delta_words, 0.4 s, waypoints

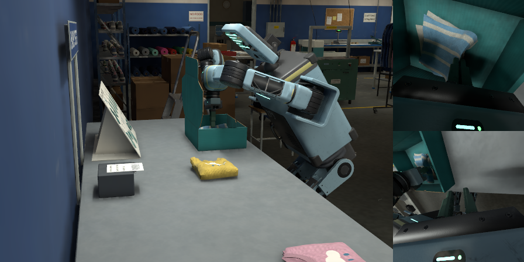R 68 327 2153, 10 88 -46, -20 47 86, 22. L 77 447 1915, 1 97 -24, -22 23 95, 3. Base. Camera 515, 0 24 97, 100 0 0

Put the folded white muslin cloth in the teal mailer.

R right 0 L left 3 down 14 away 15 tipnear 2 close 2
